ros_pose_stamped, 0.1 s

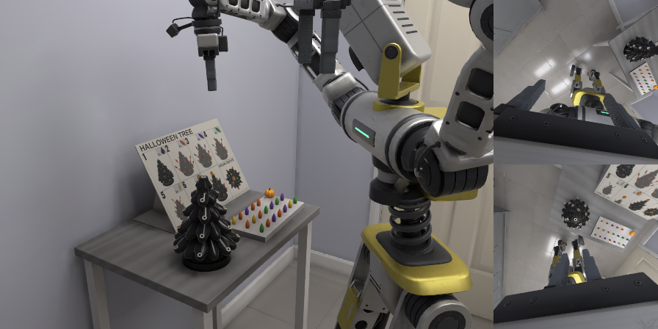R 410 -230 487, -6 2 -100, -9 -100 -2, 26. L 281 195 591, 0 0 -100, 0 -100 0, 110. Base. Camera 480 864 669, -13 -93 -34, -99 14 0
right_pose: {position: {x: 0.4105, y: -0.2299, z: 0.4868}, orientation: {x: -0.998, y: 0.045, z: 0.029, w: 0.011}}
right_gripper: {position: 0.0263}
left_pose: {position: {x: 0.2805, y: 0.1945, z: 0.5906}, orientation: {x: 1.000, y: 0.000, z: 0.000, w: 0.000}}
left_gripper: {position: 0.1100}
base: {forward: 0.0000, left: 0.0000, turn_left: 0.000}

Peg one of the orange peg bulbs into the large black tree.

right_pose: {position: {x: 0.4210, y: -0.2732, z: 0.4516}, orientation: {x: -0.996, y: 0.072, z: 0.041, w: 0.011}}
left_pose: {position: {x: 0.2803, y: 0.1949, z: 0.5906}, orientation: {x: 1.000, y: 0.000, z: 0.000, w: 0.000}}
base: {forward: -0.0001, left: 0.0000, turn_left: 0.000}
